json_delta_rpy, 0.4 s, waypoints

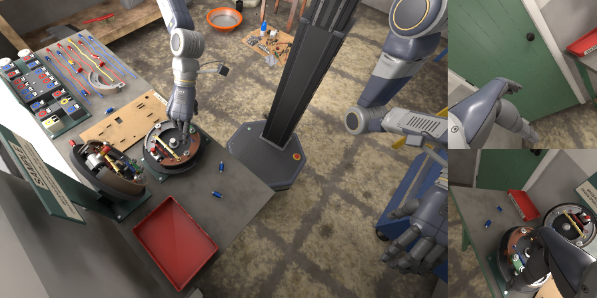R 448 -164 86, 0 0 -100, 92 40 0, 71, tips 16 -12 123, 15 105 124, 6 43 74, -10 41 66, -22 40 59. L 442 404 164, 29 0 -96, -96 0 -29, 96, tips 15 12 123, 21 -106 124, 4 -106 125, -13 -107 122, -28 -104 102. Base. Camera 700 138 640, -40 -27 -88, -59 81 2

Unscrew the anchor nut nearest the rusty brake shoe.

{"right": {"position": {"x": 0.7, "y": 2.2, "z": 5.5}, "rotation": {"roll": 0.3, "pitch": -0.3, "yaw": -1.5}, "grip": 0.49, "thumb": {"thumb_x": -0.4, "thumb_y": 15.3, "thumb_z": 1.9}, "index": {"index_x": 0.0, "index_y": -17.8, "index_z": 1.2}, "middle": {"middle_x": 0.0, "middle_y": 0.0, "middle_z": 0.1}, "ring": {"ring_x": 0.0, "ring_y": 0.0, "ring_z": -0.3}, "little": {"little_x": 0.2, "little_y": -0.2, "little_z": -0.5}}}
